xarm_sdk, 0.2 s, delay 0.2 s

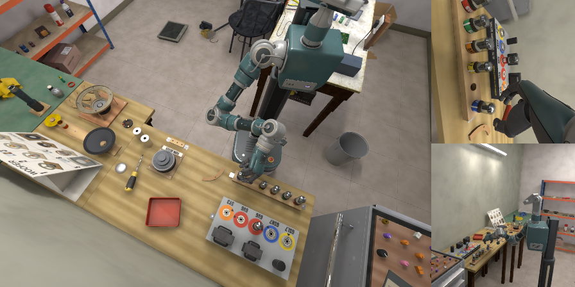R 496 -164 103, 18 -61 -77, 96 27 0, 38, tips 15 20 124, 24 73 126, 7 73 125, -10 40 66, -21 39 60. Base. Camera 765 -242 891, -43 -7 -90, -18 98 1
arm.set_servo_cartesian([495.8, -164.3, 103.3, 179.8, 39.7, 105.8])
arm.set_gripper_position(337)
arm.move_thumb(15.0, 20.1, 124.0)
arm.move_index(23.8, 73.4, 125.6)
arm.move_middle(6.6, 73.0, 125.2)
arm.move_ring(-9.7, 39.9, 65.8)
arm.move_little(-21.0, 38.9, 59.7)
base.move(0.0, 0.0, 0.0)

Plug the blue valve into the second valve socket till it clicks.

arm.set_servo_cartesian([495.9, -163.9, 96.0, 179.6, 39.9, 105.1])
arm.set_gripper_position(340)
arm.move_thumb(14.4, 19.9, 124.8)
arm.move_index(23.8, 73.8, 125.6)
arm.move_middle(6.7, 73.0, 125.1)
arm.move_ring(-9.8, 39.8, 65.7)
arm.move_little(-20.7, 38.9, 59.7)
base.move(0.1, 0.0, 0.0)
